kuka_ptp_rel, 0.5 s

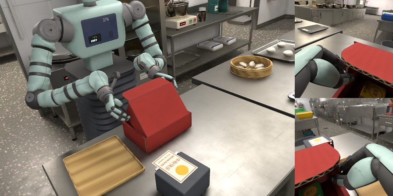R joints 24 36 -35 118 15 -86 145, 525 -165 116, 61 47 -63, 64 -77 5, 4, tips 16 28 105, 19 47 107, 4 42 105. L joints 28 12 -39 110 4 -98 145, 519 49 117, 62 -45 -64, -62 -79 -4, 2, tips 16 -35 104, 18 -53 107, 4 -47 106. Torso joints 267. Base. Camera 1164 -509 591, -72 49 -49, 61 79 -10

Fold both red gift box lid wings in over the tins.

R: PTP_REL {A1 -0.06, A2 -0.02, A3 0.00, A4 0.13, A5 -0.05, A6 -0.10, A7 0.03}
R: GRIP(0.0)
R: SET_thumb({thumb_x -0.5, thumb_y -5.3, thumb_z 2.5})
R: SET_index({index_x 1.1, index_y 3.5, index_z 2.3})
R: SET_middle({middle_x -1.1, middle_y 2.4, middle_z 1.4})
L: PTP_REL {A1 -0.15, A2 0.23, A3 -0.19, A4 0.18, A5 -0.43, A6 0.29, A7 0.17}
L: GRIP(14.7)
L: SET_thumb({thumb_x -0.6, thumb_y 12.2, thumb_z 1.4})
L: SET_index({index_x -0.2, index_y -10.7, index_z 0.3})
L: SET_middle({middle_x -0.1, middle_y -9.6, middle_z 0.9})
